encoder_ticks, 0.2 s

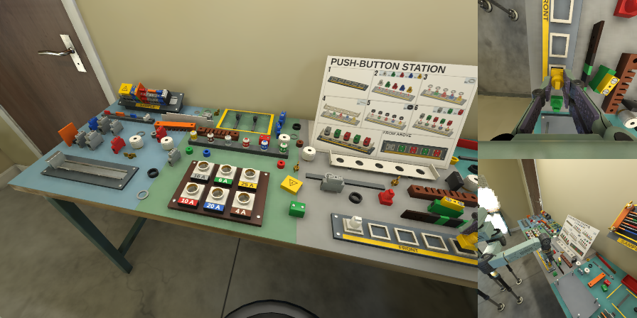R joints 91 103 -80 93 -76 99 -99, 613 -353 68, 0 1 -100, 97 24 0, 20. Torso joints 569. Base. Camera 232 31 483, 67 27 -69, 38 -93 0
3079,3216,1133,3109,1181,3169,923,20,569,0,0,2048

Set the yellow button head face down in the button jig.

3080,3214,1132,3110,1180,3168,924,10,569,0,0,2048
